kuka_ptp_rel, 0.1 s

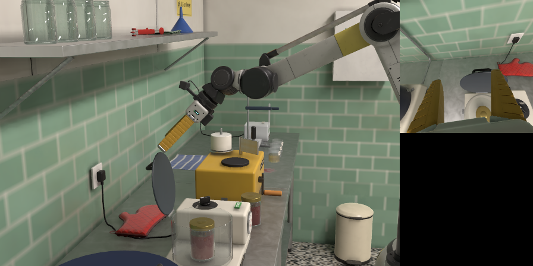R joints -32 25 116 21 49 151, 621 450 417, 41 57 -71, 80 -60 -1, 111. Torso joints 295. Camera -645 1104 760, 83 -51 -21, -53 -85 -2

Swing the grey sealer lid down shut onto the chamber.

PTP_REL {A1 0.18, A2 3.13, A3 -1.92, A4 -2.07, A5 0.84, A6 2.63}
GRIP(111.0)
